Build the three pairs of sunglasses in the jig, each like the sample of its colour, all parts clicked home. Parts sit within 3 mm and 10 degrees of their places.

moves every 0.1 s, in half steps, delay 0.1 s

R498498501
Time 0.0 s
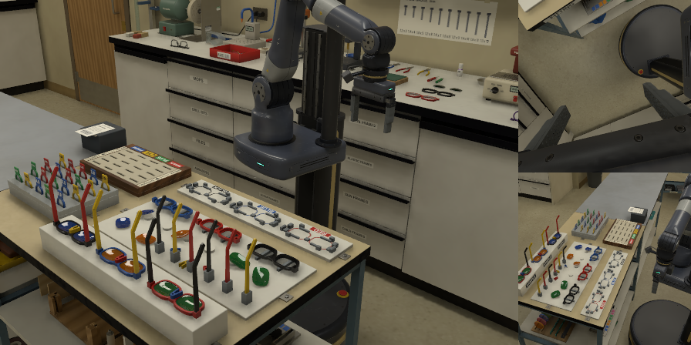C524 R573627613500600500439500579110e525539676

B500504502
B498513506
B496525511
B495538516
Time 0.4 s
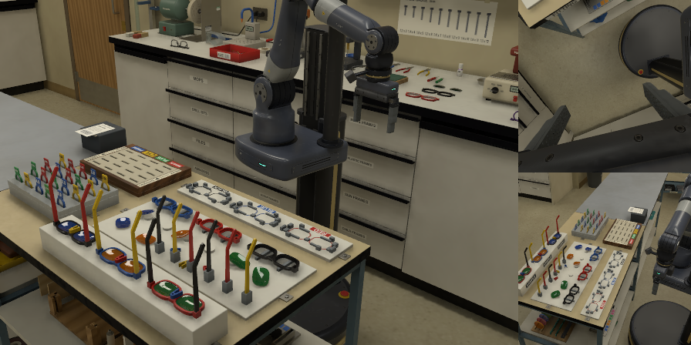C524 R577627611500600500438500578110e527539675

B494548521
B492556525
B491559526
B491562528
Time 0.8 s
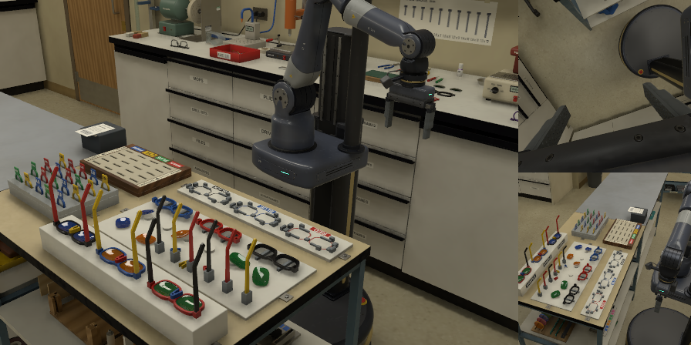C524 R599627600500600500433500574110e543539661

B491560527
B491556525
B492551523
B494542519
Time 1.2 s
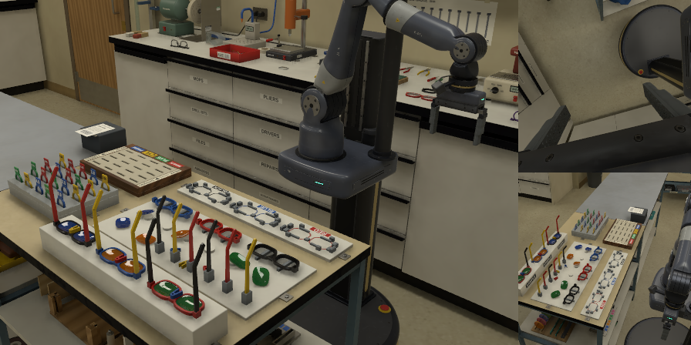C524 R627627589500600500427500569110e567539645

B496530513
B498519508
hold
hold
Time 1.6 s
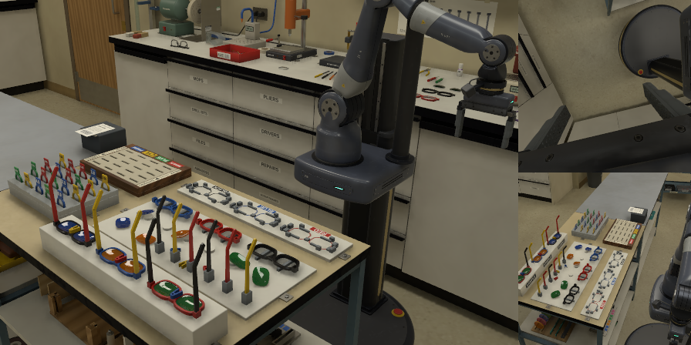C524 R640627585500600500425500566110e579539638

hold
hold
hold
R498500501
